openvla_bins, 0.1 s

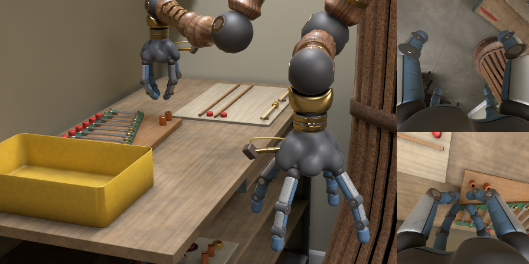R -119 -126 2123, 2 95 32, -78 22 -59, 29, tips 0 -24 179, 24 0 179, 1 25 179, -24 0 178. L 203 163 1232, 3 95 32, -80 -17 57, 195, tips 0 110 179, 110 0 179, 0 -110 179, -110 0 179. Base. Camera 653, -2 -95 -32

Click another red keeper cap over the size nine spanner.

147 128 134 129 123 126 39 128 128 128 128 128 128 128 128 128 128 128 128 128 128 128 128 128 128 255 128 128 128 128 128 128 128 128 128 128 128 128 128 128 128
